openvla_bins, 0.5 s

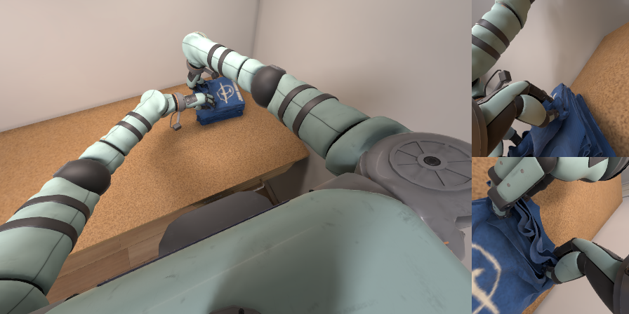R -148 -307 685, 26 -13 96, -84 46 29, 1, tips 14 36 103, 18 50 105, 4 50 105. L -107 -206 641, 38 0 92, -82 47 34, 2, tips 14 -37 102, 18 -52 106, 5 -51 106. Base. Camera 1393, 3 -42 -91

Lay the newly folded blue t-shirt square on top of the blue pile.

123 132 134 128 128 128 0 128 128 128 128 128 128 128 128 128 125 132 135 128 128 128 0 128 128 128 128 128 128 128 128 128 128 128 128
